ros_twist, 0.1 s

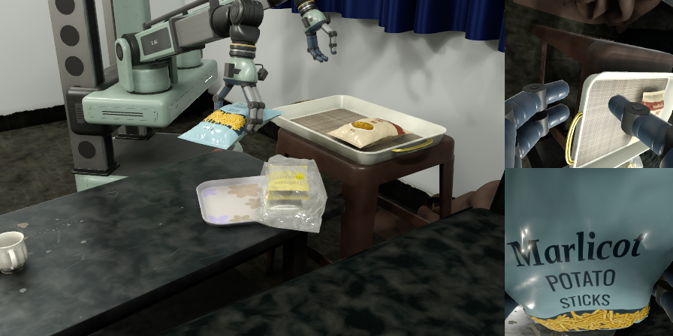R 446 -620 618, -8 -26 -96, 86 -50 7, 87, tips 0 -53 145, 12 51 147, -12 52 146. L 603 2 653, 46 -35 -82, 66 -49 57, 34, tips 0 26 145, 12 -25 147, -12 -25 147. Camera 739 -1762 1020, -20 89 -40, 98 21 -2

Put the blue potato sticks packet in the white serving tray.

right_twist: {linear: {x: 0.108, y: 0.209, z: -0.004}, angular: {x: 0.03, y: -0.02, z: -0.16}}
right_gripper: {position: 0.073}
right_thumb: {thumb_x: 0.000, thumb_y: 0.000, thumb_z: 0.000}
right_index: {index_x: 0.000, index_y: 0.000, index_z: 0.000}
right_middle: {middle_x: 0.000, middle_y: 0.000, middle_z: 0.000}
left_twist: {linear: {x: 0.000, y: 0.000, z: 0.000}, angular: {x: 0.00, y: 0.00, z: 0.00}}
left_gripper: {position: 0.034}
left_thumb: {thumb_x: 0.000, thumb_y: 0.000, thumb_z: 0.000}
left_index: {index_x: 0.000, index_y: 0.000, index_z: 0.000}
left_middle: {middle_x: 0.000, middle_y: 0.000, middle_z: 0.000}
